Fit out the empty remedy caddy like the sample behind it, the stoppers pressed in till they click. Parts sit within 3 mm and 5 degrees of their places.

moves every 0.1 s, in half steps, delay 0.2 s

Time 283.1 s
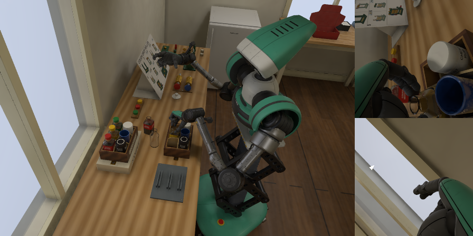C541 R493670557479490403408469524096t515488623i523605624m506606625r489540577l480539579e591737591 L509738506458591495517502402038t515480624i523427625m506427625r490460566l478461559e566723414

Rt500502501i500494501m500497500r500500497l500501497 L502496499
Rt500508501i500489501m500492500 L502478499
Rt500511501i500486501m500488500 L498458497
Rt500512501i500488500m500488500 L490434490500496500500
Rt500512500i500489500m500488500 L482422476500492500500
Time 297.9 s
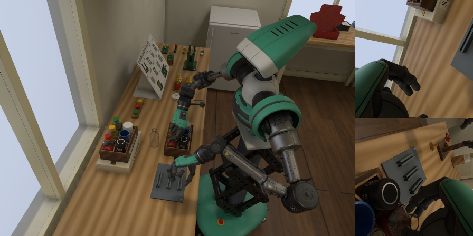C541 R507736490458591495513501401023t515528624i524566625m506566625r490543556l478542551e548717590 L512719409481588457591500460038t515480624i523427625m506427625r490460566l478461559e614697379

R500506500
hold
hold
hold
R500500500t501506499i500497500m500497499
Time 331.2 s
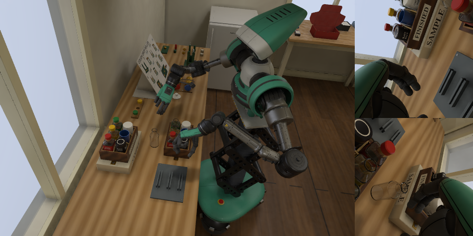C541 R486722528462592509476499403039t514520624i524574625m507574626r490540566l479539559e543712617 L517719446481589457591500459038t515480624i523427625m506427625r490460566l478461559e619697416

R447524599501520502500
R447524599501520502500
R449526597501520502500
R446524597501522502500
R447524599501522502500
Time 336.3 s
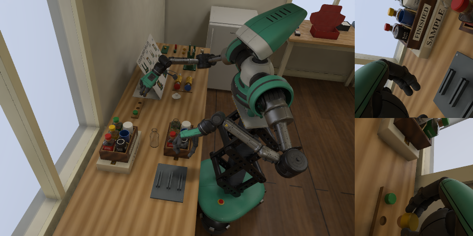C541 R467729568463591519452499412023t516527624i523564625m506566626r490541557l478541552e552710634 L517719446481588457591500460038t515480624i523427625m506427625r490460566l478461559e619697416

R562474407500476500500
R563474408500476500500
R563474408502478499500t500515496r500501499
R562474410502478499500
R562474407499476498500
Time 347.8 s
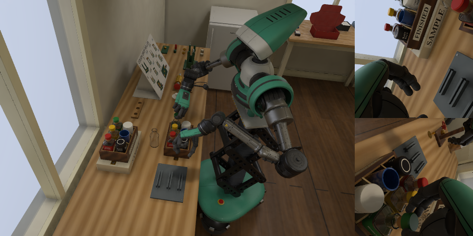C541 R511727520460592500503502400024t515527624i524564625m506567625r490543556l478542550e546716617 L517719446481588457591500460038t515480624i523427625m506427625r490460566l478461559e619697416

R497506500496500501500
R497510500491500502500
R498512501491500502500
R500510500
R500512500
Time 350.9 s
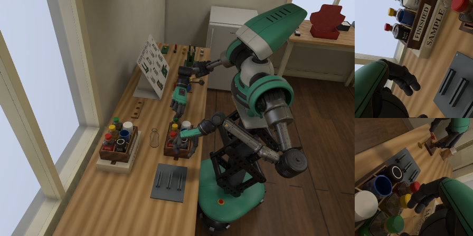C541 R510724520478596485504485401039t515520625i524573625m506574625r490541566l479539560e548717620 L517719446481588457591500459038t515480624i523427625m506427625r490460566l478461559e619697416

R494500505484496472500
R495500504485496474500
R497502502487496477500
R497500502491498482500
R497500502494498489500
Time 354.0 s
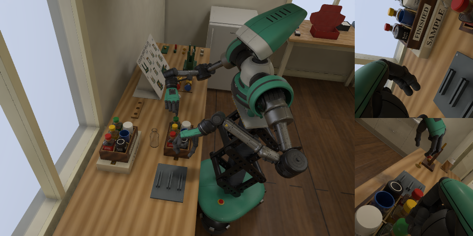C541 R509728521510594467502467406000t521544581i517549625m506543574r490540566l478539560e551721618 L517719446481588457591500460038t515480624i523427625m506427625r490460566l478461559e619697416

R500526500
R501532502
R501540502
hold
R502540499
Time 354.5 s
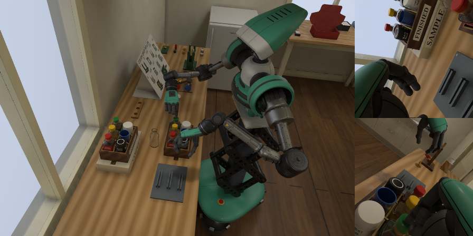C541 R508730521509593465502465406000t521544580i517549625m506543574r490540566l478539560e553722618 L518719446481588457591500459038t515480624i523427625m506427625r490460566l478461559e619697416

R500540497
Ri500498499
R500536497i500498499
R500514497i500498499
R500492497i500499500
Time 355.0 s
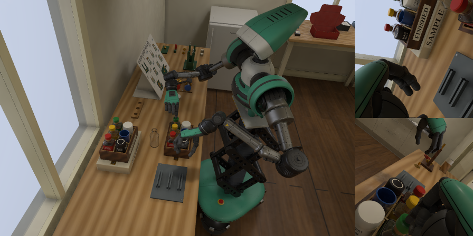C541 R509730521509593465502464407000t521544580i517549625m506543574r490540566l478539560e553722619 L518719446481588457591500460038t515480624i523427625m506427625r490460566l478461559e619697416

R500478490i500499500
R500470477i500497499
R499480450i500499500
R497494427
R495506431
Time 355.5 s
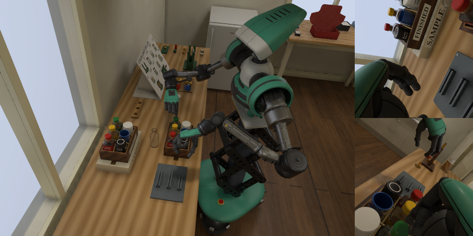C541 R508726514510594467502467406000t521544580i517548624m506543574r490540566l478539560e549720614 L517719446481588457591500460038t515480624i523427625m506427625r490460566l478461559e619697416

R497514454
R500518480
R501520494
R501522502
R501524502
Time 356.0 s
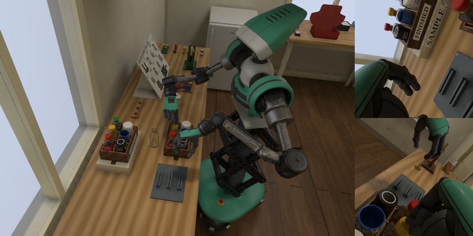C541 R508730506510594467502467406000t521544580i517547624m506543574r490540566l478539560e547721607 L517719446481588457591500459038t515480624i523427625m506427625r490460566l478461559e619697416

R498532501
R498540501i500501500
R498540501i500502501
hold
Ri500501500
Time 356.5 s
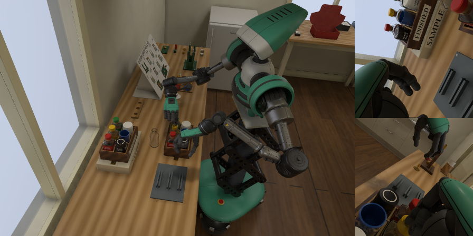C541 R508730506509593465502464407000t521544580i517547624m506543574r490540566l478539560e548722607 L518719446481588457591500459038t515480624i523427625m506427625r490460566l478461559e619697416

Ri499503501
R499534498
R499512498
R499490498
R497478490i500501500
R496470478
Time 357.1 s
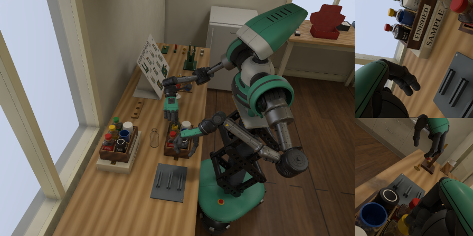C541 R508730506510594467502466406000t521544580i517549625m506543574r490540566l478539560e547721607 L517719446481588457591500460038t515480624i523427625m506427625r490460566l478461559e619697416

R493480452i500499500
R488492431i500498500
R488506436
R491514459
R497518482
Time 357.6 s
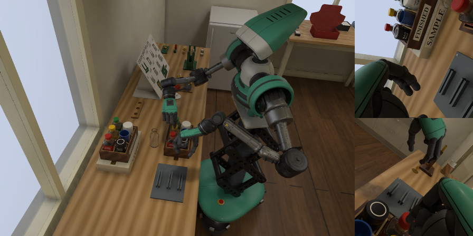C541 R506726494510594467502467406000t521544580i517547624m506543574r490540566l478539560e543717596 L517719446481588457591500460038t515480624i523427625m506427625r490460566l478461559e619697416

R499518496
R501522502
R501524502
R500530500
R500538500i500502501
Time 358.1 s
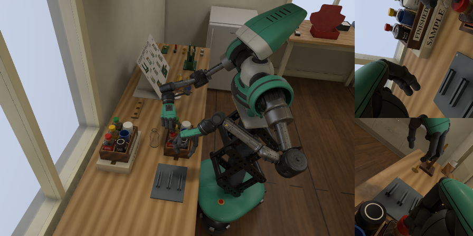C541 R505730492510594466502466406000t521544580i517546624m506543574r490540566l478539560e544718594 L518719446481588457591500459038t515480624i523427625m506427625r490460566l478461559e619697416

R498538501
hold
Ri499503501
hold
R500532500
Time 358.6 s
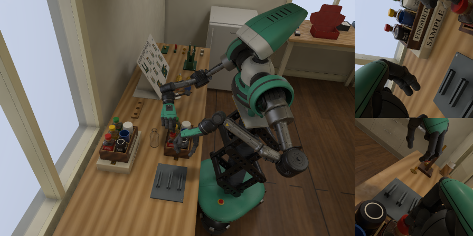C541 R505730492509593465502464407000t521544580i517547624m506543574r490540566l478539560e544719595 L518719446481588457591500459038t515480624i523427625m506427625r490460566l478461559e619697416

R500498500503500500500
R499460506501502502500e487484513
R498428524500504503500e480470533
R500420556504508505500i500499500
R503446586508510507500
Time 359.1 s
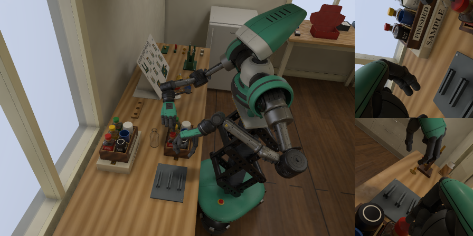C541 R505721495507593465501465406000t521544580i517550625m506543574r490540566l478539560e542716598 L517719446481589458591500460038t515480624i523427625m506427625r490460566l478461559e619697416

R502474604510512510500
R499492614510514510500i500499500
R498500615512516509500
R499502617512516509500
R501502616512516509500
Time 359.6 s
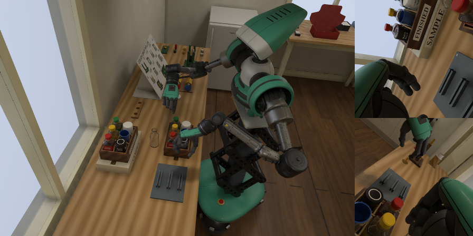C541 R504716522495596473491473404000t521544580i517547624m506543574r490540566l478539560e545714619 L517719446481589457591500459038t515480624i523427625m506427625r490460566l478461559e619697416

R505502618512514509500
R505502618513514507500
R507502618513516507500
R509502617512516509500
R512504617512516509500
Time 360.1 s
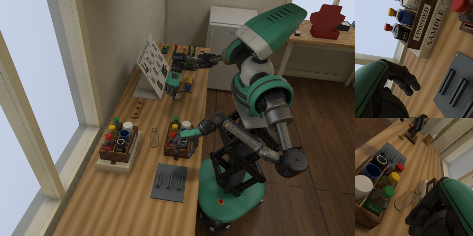C541 R505716552484597485480481404000t521544580i517547624m506543574r490540566l478539560e559709642 L517719446481589457591500459038t515480624i523427625m506427625r490460566l478461559e619697416

R514504613512516509500
R515502595510512507500
R513500576509510505500
R510500565508510504500
R508502560506508505500e558420536
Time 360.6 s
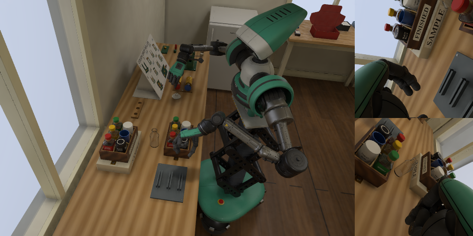C541 R508717575476597494471487405000t521544580i517547624m506543574r490540566l478539560e578694661 L517719446481588457591500459038t515480624i523427625m506427625r490460566l478461559e619697416

R509502548506506505500e547462519
R510502543505504504500e540522502
R509500541504506502500
R508500544504506502500
R510500545505506504500
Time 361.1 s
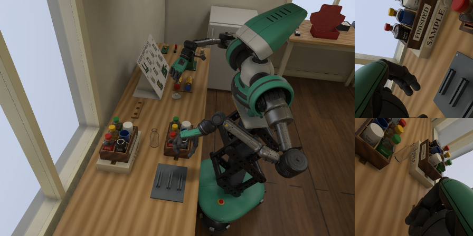C541 R509717588472596500466490407000t521544580i517547624m506543574r490540566l478539560e590690665 L517719446481588457591500460038t515480624i523427625m506427625r490460566l478461559e619697416

R514502567508510507500
R521502593510514507500
R526504609512516509500
R528504612515516509500
R528504612515516509500
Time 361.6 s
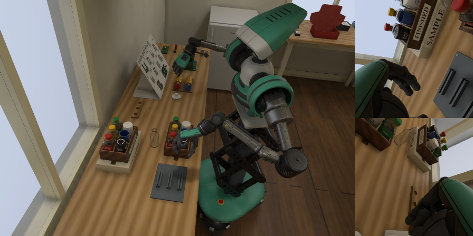C541 R514717610466593510456494410000t521544580i517547624m506543574r490540566l478539560e605707658 L517719446481588457591500459038t515480624i523427625m506427625r490460566l478461559e619697416

R527502611513514507500
R524502600510514507500
R520502585510512507500
R514502565509510505500
R511502547505506504500
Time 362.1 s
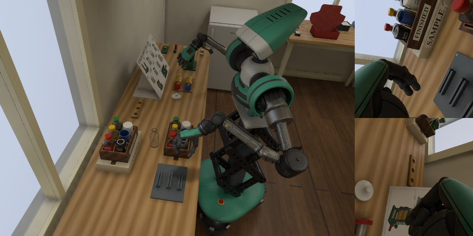C541 R520718636461589524446499416000t521544580i517547624m506543574r490540566l478539560e619716649 L517719446481588457591500460038t515480624i523427625m506427625r490460566l478461559e619697416

R505500526
R502500509
hold
hold
hold
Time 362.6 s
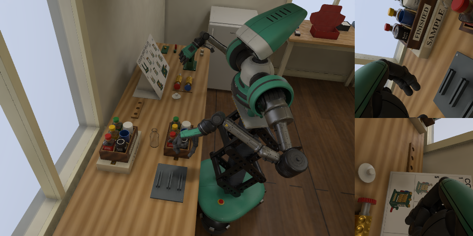C541 R521718641461588525444499417000t521544580i517547624m506543574r490540566l478539560e621717648 L517719446481588457591500460038t515480624i523427625m506427625r490460566l478461559e619697416

hold
Rt500501506i499509502m500500503
Rt499494527i499521505m499501518r500499511l500499504
Rt496471542i499544503m498520540r499508536l500500524
Rt495452537i502547500m498554546r498542554l497522545
Rt496450518i501539496m499554532r498560545l492555542
Rt498470503i503522496m500539512r499557521l493560522
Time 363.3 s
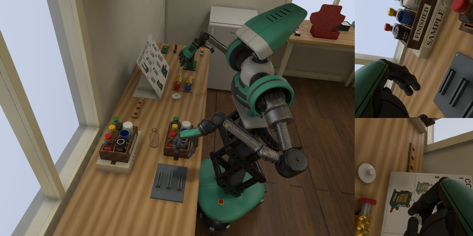C541 R521718641461588525444499417035t517521621i517582629m504560614r489547602l478538584e621717648 L517719446481588457591500460038t515480624i523427625m506427625r490460566l478461559e619697416

Rt499486498i503514496m500519500r500528502l497546499
Rt500494499i503508498m500511500r500514497l501518494
Rl501509495
Rm500503500
hold
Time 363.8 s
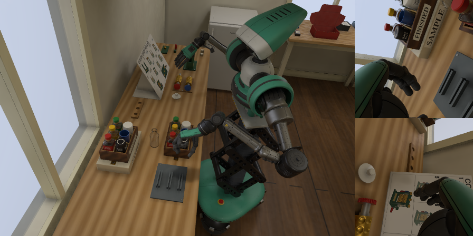C541 R521718641461588525444499417096t515488623i521604625m504606626r488605622l472601604e621717648 L517719446481588457591500460038t515480624i523427625m506427625r490460566l478461559e619697416

hold
hold
hold
hold
hold
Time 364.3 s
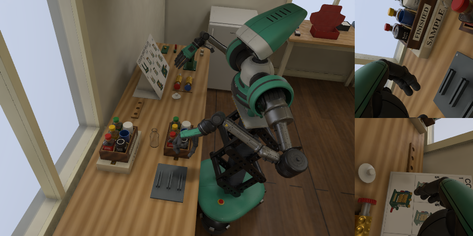C541 R521718641461588525444499417096t515488623i521605624m504606625r488606621l472602603e621717648 L517719446481588457591500460038t515480624i523427625m506427625r490460566l478461559e619697416

hold
hold
hold
hold
hold
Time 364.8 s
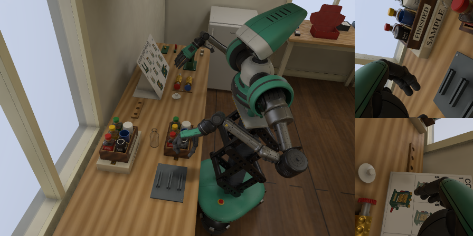C541 R521718641461588525444499417096t515488623i521605624m504606625r488606621l472602603e621717648 L517719446481588457591500460038t515480624i523427625m506427625r490460566l478461559e619697416

done
